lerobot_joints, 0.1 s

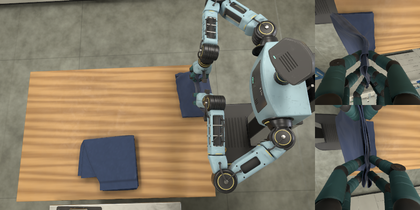R joints 84 51 -74 135 86 -94 83, 368 -118 1050, 17 9 -98, 99 -1 17, 1, tips 18 -7 132, 19 10 131, -19 8 132, -19 -10 133. L joints 81 38 -76 131 78 -78 -90, 365 -7 1050, 18 -40 -90, 98 -1 21, 1, tips 18 5 132, 19 -12 133, -19 -12 133, -19 6 131. Torso joints 733. Base. Camera 515 444 2420, 4 -30 -95, -100 3 -5
{"right_j1.pos": 84.5, "right_j2.pos": 51.3, "right_j3.pos": -74.3, "right_j4.pos": 135.1, "right_j5.pos": 86.2, "right_j6.pos": -94.0, "right_j7.pos": 82.9, "right_grip.pos": 1, "right_thumb_x.pos": 18.3, "right_thumb_y.pos": -7.2, "right_thumb_z.pos": 132.4, "right_index_x.pos": 18.6, "right_index_y.pos": 10.3, "right_index_z.pos": 131.4, "right_middle_x.pos": -18.6, "right_middle_y.pos": 7.5, "right_middle_z.pos": 132.2, "right_ring_x.pos": -18.6, "right_ring_y.pos": -9.6, "right_ring_z.pos": 132.9, "left_j1.pos": 80.8, "left_j2.pos": 37.5, "left_j3.pos": -75.8, "left_j4.pos": 131.2, "left_j5.pos": 77.8, "left_j6.pos": -77.7, "left_j7.pos": -90.5, "left_grip.pos": 1, "left_thumb_x.pos": 18.3, "left_thumb_y.pos": 5.0, "left_thumb_z.pos": 131.9, "left_index_x.pos": 18.6, "left_index_y.pos": -12.4, "left_index_z.pos": 133.0, "left_middle_x.pos": -18.6, "left_middle_y.pos": -11.8, "left_middle_z.pos": 133.1, "left_ring_x.pos": -18.6, "left_ring_y.pos": 6.0, "left_ring_z.pos": 130.9, "t1.pos": 732.6, "forward.pos": 0.0, "left.pos": 0.0, "turn_left.pos": 0.0}

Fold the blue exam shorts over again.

{"right_j1.pos": 84.6, "right_j2.pos": 51.4, "right_j3.pos": -74.1, "right_j4.pos": 135.6, "right_j5.pos": 86.3, "right_j6.pos": -94.1, "right_j7.pos": 83.3, "right_grip.pos": 0, "right_thumb_x.pos": 18.4, "right_thumb_y.pos": 12.8, "right_thumb_z.pos": 122.1, "right_index_x.pos": 18.6, "right_index_y.pos": -16.4, "right_index_z.pos": 116.9, "right_middle_x.pos": -18.6, "right_middle_y.pos": -19.4, "right_middle_z.pos": 116.6, "right_ring_x.pos": -18.6, "right_ring_y.pos": 20.0, "right_ring_z.pos": 116.1, "left_j1.pos": 80.9, "left_j2.pos": 37.6, "left_j3.pos": -75.7, "left_j4.pos": 131.7, "left_j5.pos": 77.8, "left_j6.pos": -77.8, "left_j7.pos": -90.0, "left_grip.pos": 0, "left_thumb_x.pos": 18.7, "left_thumb_y.pos": -13.7, "left_thumb_z.pos": 122.0, "left_index_x.pos": 18.6, "left_index_y.pos": 18.0, "left_index_z.pos": 116.4, "left_middle_x.pos": -18.6, "left_middle_y.pos": 18.8, "left_middle_z.pos": 116.0, "left_ring_x.pos": -18.6, "left_ring_y.pos": -18.0, "left_ring_z.pos": 116.6, "t1.pos": 732.7, "forward.pos": 8.2, "left.pos": 1.4, "turn_left.pos": 0.0}
